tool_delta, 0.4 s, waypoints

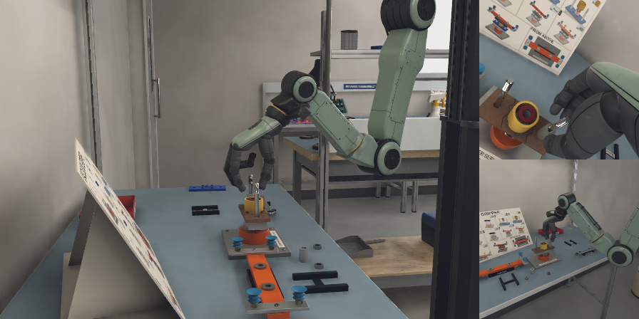R 26 249 1124, 1 100 0, -99 1 -13, 30, tips 19 32 149, 31 81 150, 8 81 150, -13 48 80. Base. Camera 389, 0 17 99, 100 1 0

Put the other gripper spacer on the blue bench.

R500501529499500501485t500507500i500490500m500492500r500501500
